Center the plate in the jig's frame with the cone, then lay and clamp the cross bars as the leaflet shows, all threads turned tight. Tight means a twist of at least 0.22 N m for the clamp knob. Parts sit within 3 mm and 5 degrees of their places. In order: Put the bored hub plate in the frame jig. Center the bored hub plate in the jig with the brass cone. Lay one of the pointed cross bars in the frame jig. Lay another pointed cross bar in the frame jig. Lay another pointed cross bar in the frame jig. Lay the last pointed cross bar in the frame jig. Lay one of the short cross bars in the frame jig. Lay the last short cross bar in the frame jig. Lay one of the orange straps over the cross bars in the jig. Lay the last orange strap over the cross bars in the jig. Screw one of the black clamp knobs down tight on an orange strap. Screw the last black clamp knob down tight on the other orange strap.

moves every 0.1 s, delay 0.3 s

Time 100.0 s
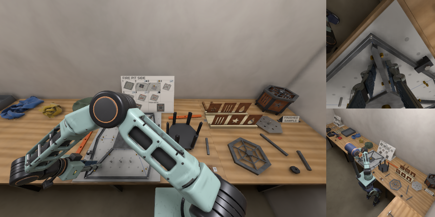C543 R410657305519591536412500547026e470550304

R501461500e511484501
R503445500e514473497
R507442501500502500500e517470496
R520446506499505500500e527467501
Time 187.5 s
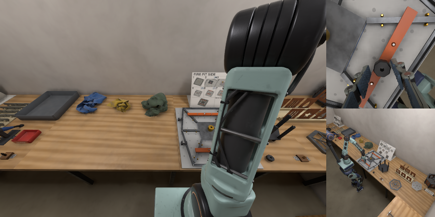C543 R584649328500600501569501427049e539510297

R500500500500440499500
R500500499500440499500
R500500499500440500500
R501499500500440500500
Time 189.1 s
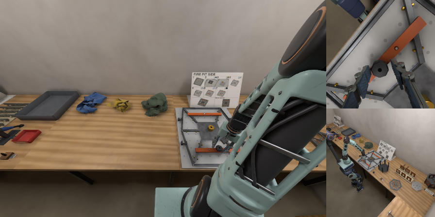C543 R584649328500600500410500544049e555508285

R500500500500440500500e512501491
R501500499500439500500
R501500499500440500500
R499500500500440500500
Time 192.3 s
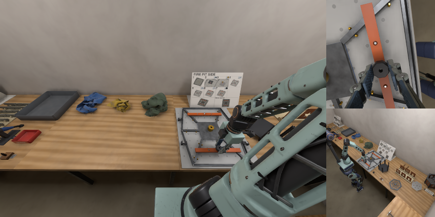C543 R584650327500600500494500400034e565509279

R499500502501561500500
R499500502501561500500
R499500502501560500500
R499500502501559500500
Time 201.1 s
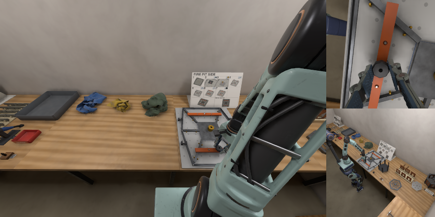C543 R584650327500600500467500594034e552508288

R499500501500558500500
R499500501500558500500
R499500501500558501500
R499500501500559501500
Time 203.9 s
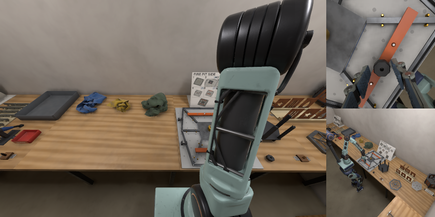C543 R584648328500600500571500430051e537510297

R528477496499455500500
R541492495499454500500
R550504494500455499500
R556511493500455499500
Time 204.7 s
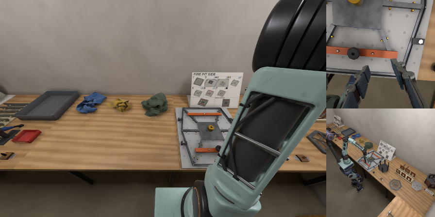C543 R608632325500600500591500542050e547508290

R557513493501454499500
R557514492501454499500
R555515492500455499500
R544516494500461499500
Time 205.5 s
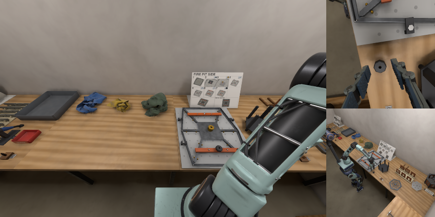C543 R654644318499600500483500599050e584526297

hold
hold
hold
R498513499500502500500
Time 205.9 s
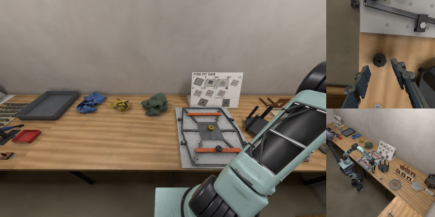C543 R659647318500600500467500594051e588529297

R496526498500503500500
R497530498
R499522499
R500513499
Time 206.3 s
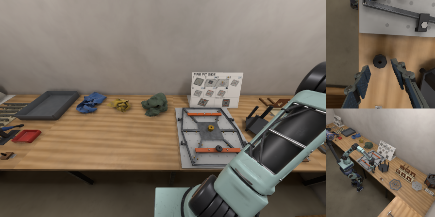C543 R658651318500600500469500595050e588529297

hold
hold
hold
hold
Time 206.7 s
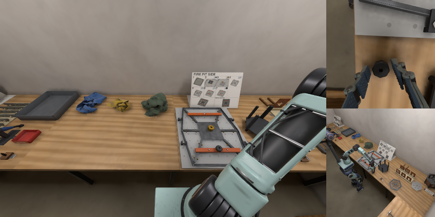C543 R657659317500600500470500595051e591533299

R500500500500500500460
R500500500500500500460
R500500500500500500460
R500500500500500500461
hold
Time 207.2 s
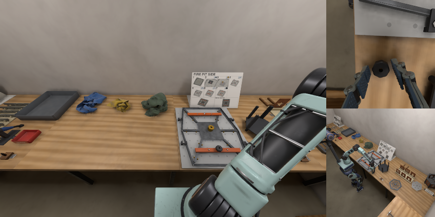C543 R657659317500600500470500595049e591533299

hold
hold
hold
R499482501500493500500
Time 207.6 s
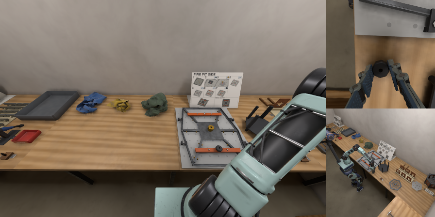C543 R657659317500600500470500595034e591533299

R496464504500483500500
R489457512500471500500
R481464521500461500500
R474471531499457500500
R468476538499456500500
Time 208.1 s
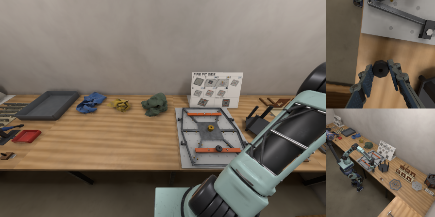C543 R656649319501600500454500589034e589529297

R464480542500455500500
R464482542500456500500
R463481544500455501500
R464482543500457501500
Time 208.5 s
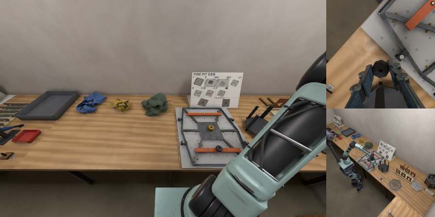C543 R644637332501600500410501543034e580521294

R463481544500456500500
R464481543500456500500
R463481543500456500500
R464482542500456501500
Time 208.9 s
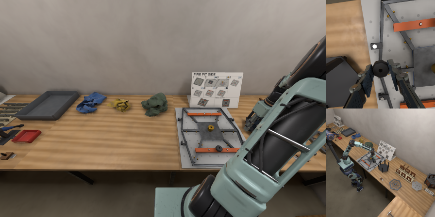C543 R628629351500600500402500478034e574518295

R463481543500455501500
R464482543500456500500
R464482544500456500500
R464482542500456500500
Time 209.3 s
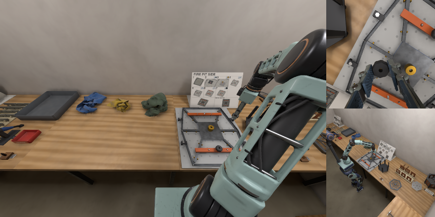C543 R614622367500600500431500428034e570518298

R465484542500455501500
R467488540500456501500
R472500534500456500500
R479514525501456500500
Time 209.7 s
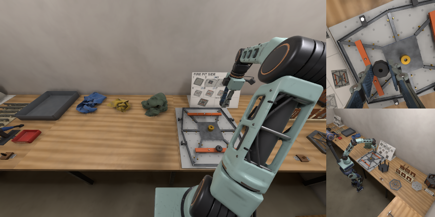C543 R596613388500600500498500400034e569522306

R487532515501455501500
R495545508500456500500
R499554503500456500500
R499554501500458500500
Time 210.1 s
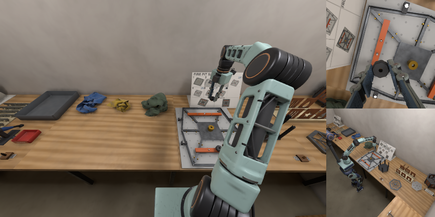C543 R586615401500600500560499420034e569530315

R500548500500464500500
R501534500500474500500e523521502
R501518500500486500500e521516498
hold
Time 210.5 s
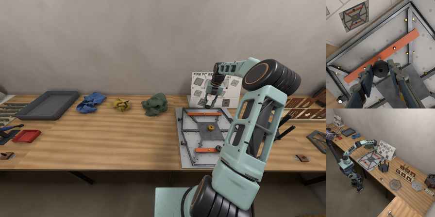C543 R584638402501600499596499472034e575538320

R499499500
hold
hold
hold
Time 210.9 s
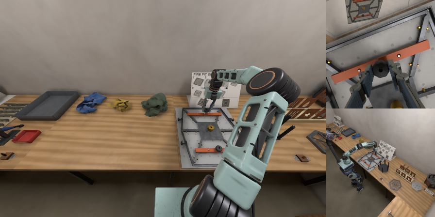C543 R585645402501600499600499490034e581544320

R499502501500500501500
R498504501501500502500
R498505501
R499504500
R499504499
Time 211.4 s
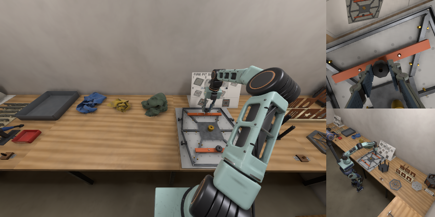C543 R584645403500600499599500490034e581544320

R499504499
R500504499
R500504500
hold
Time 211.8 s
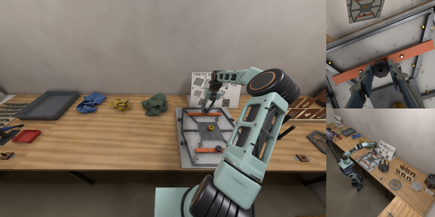C543 R584647403499600500599501490034e582545320

hold
hold
R500502500
R500505500500504500500
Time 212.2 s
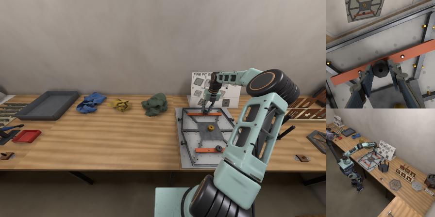C543 R584648402499600500599501490034e582546320

R500504500500525500500
R500502500500547500500
R500502500499558500500
R500502500499561500500
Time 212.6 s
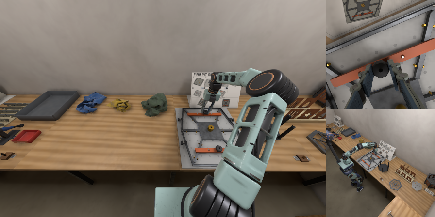C543 R584649403499600500599501487034e582546321

R500502500499560500500
R499502500500561500500
R499502501500562500500
R499502501499561500500
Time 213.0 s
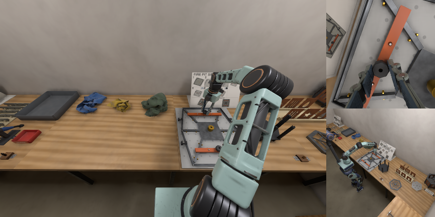C543 R584649403499600500553501415034e577543323

R499502501499560500500
R499502501499560500500
R499502501500560500500
R499502501500560500500
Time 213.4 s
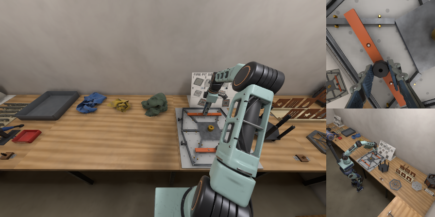C543 R584649403499600500466500406034e570541325

R499502501499562500500
R499502501499560500500
R499502501500561500500
R500502501500560500500
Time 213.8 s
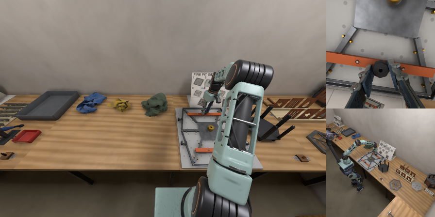C543 R584649402499600501409500458034e564539327

R500502501500561501500
R500502501500561500500
R499502501500561500500
R499502501500561500500
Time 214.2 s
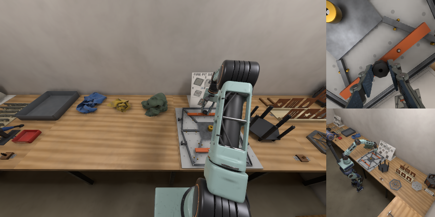C543 R584649402500600500416500554034e557539329

R499502501499560500500
R499502500499559501500
R499502500500561500500
R499502500499560500500
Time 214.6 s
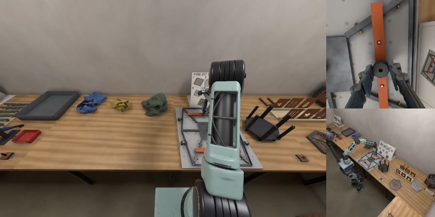C543 R584649403500600500490500600034e550540331

R499502500499560500500
R499501500499561500500
R498501500499562500500
R498502500499560500500
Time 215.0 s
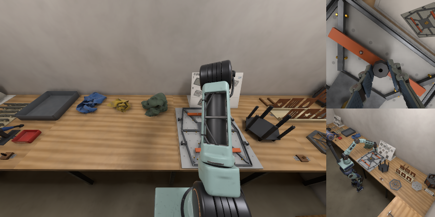C543 R584649403499600500571500570034e544542333

R498502500499560501500
R498501500499555501500
R498501500499535501500
hold
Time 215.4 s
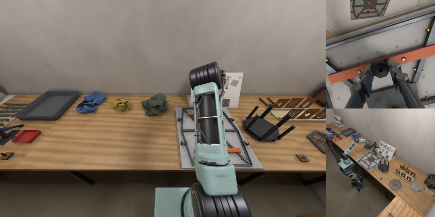C543 R584649403500600501599500487034e538545336

R498501500499502501500
hold
hold
R497501500500499501515
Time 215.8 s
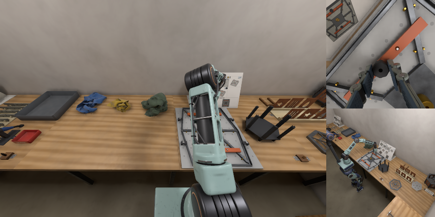C543 R584649403500600500585500447034e535547337

hold
hold
hold
R501500500500496500500
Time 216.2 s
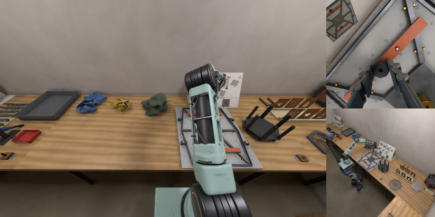C543 R584650402499600500584501447037e535548337

R501500500500477500500
R501499500501456500500
R501499500501446500500
R500499500501443500500
